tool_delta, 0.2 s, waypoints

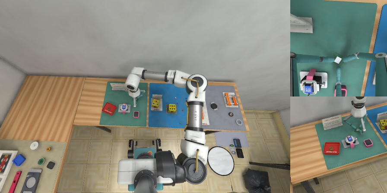R -79 922 370, 0 100 1, 87 1 -49, 27, tips 0 -20 168, 17 10 168, -17 10 168. Camera 914, 0 92 40, 100 0 0

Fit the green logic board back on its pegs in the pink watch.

R500500509500500500501t500499500i500500500m500500500
